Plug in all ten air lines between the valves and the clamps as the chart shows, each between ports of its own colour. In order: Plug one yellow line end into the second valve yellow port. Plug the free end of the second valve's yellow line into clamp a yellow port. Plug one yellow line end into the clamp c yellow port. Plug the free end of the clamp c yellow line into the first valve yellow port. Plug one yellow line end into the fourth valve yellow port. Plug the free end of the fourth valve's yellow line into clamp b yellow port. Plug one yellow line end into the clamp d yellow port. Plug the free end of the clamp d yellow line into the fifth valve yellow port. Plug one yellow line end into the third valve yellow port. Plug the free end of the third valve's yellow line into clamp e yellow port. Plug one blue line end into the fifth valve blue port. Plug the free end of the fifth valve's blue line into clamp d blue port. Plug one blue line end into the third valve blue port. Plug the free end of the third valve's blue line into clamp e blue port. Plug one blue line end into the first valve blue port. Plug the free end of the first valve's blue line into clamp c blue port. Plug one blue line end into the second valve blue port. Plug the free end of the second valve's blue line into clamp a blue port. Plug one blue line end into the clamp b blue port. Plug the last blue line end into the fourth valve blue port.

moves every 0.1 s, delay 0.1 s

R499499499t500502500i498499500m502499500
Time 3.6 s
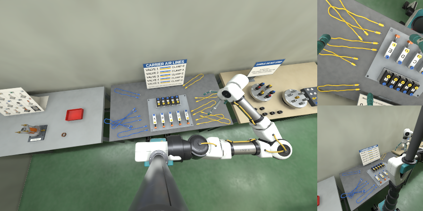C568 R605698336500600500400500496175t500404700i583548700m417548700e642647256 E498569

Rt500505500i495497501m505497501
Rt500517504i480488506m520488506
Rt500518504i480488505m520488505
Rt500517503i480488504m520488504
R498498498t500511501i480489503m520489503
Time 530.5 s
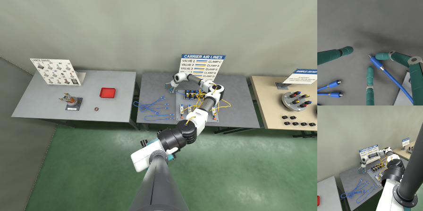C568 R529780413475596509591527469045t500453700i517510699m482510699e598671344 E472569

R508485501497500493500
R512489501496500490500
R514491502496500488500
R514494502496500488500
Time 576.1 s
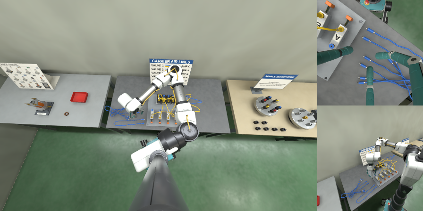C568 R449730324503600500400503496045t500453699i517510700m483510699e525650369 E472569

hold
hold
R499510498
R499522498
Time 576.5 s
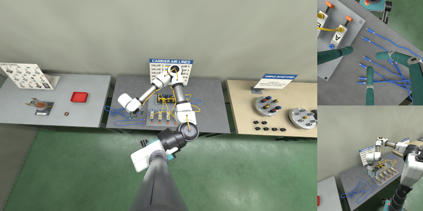C568 R449731324503600500400503496045t500453699i517510700m483510699e525650369 E472569

R500537498
R500546499
R500553499
R500554499
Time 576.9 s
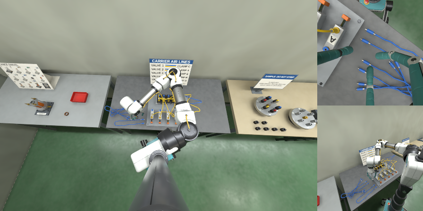C568 R449743324504600500400504496045t500453699i517510700m483510699e524657369 E472569

R500553498e501530497
R500550498
R500547498
R499544499
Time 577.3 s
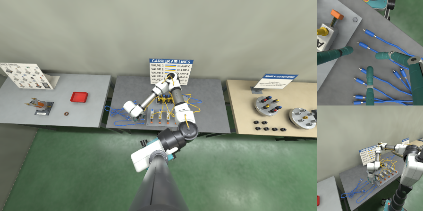C568 R449763324504600500400504496045t500453699i517510700m483510699e523670368 E472569

R500540499
R499534499
R500521498
hold
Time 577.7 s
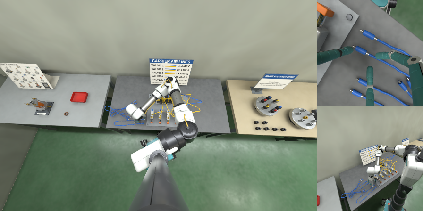C568 R449775324504600500400504496045t500453699i517510700m483510699e523677366 E472569

R500502498
R500500499
hold
hold
hold
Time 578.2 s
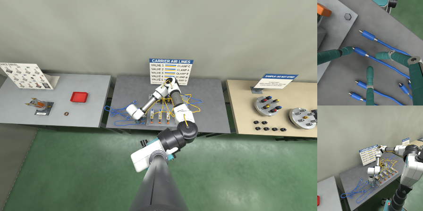C568 R449776324503600500400503496045t500453699i517510700m483510699e523678366 E472569

R499503498500499500500
R499506498500498500500
R499509498500497500500
R500508499
R501507498
